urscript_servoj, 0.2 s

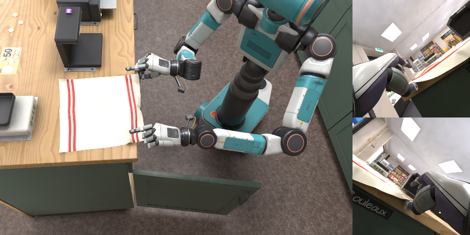R joints 20 22 -25 132 -62 -90 53, 518 -297 872, 54 -62 -57, 37 -44 82, 18, tips 15 30 122, 21 94 122, 6 32 96, -9 29 92, -21 31 87. L joints 64 22 -60 86 14 -10 41, 703 -96 870, 58 -58 -57, -40 41 -82, 13, tips 16 -34 120, 21 -95 122, 5 -29 74, -8 -26 70, -18 -29 63. Torso joints 241. Camera 1000 206 1769, -43 -25 -87, -64 76 9
servoj([0.3555, 0.3805, -0.4306, 2.2982, -1.0807, -1.5726, 0.9170]) # right
rq_move(207) # right
set_thumb([0.015, 0.030, 0.122]) # right
set_index([0.021, 0.094, 0.122]) # right
set_middle([0.006, 0.032, 0.096]) # right
set_ring([-0.009, 0.029, 0.092]) # right
set_little([-0.021, 0.031, 0.087]) # right
servoj([1.1234, 0.3918, -1.0536, 1.5095, 0.2444, -0.1807, 0.7187]) # left
rq_move(219) # left
set_thumb([0.016, -0.034, 0.120]) # left
set_index([0.021, -0.095, 0.122]) # left
set_middle([0.005, -0.029, 0.074]) # left
set_ring([-0.008, -0.026, 0.070]) # left
set_little([-0.018, -0.029, 0.063]) # left
set_torso([0.241])

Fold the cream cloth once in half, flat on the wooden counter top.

servoj([0.3517, 0.3838, -0.4262, 2.3032, -1.0780, -1.5729, 0.9164]) # right
rq_move(255) # right
set_thumb([0.017, 0.047, 0.118]) # right
set_index([0.024, 0.084, 0.124]) # right
set_little([-0.022, 0.031, 0.087]) # right
servoj([1.1229, 0.3903, -1.0539, 1.5103, 0.2438, -0.1819, 0.7183]) # left
set_thumb([0.015, -0.034, 0.120]) # left
set_index([0.021, -0.095, 0.121]) # left
set_ring([-0.008, -0.026, 0.069]) # left
set_little([-0.017, -0.029, 0.065]) # left
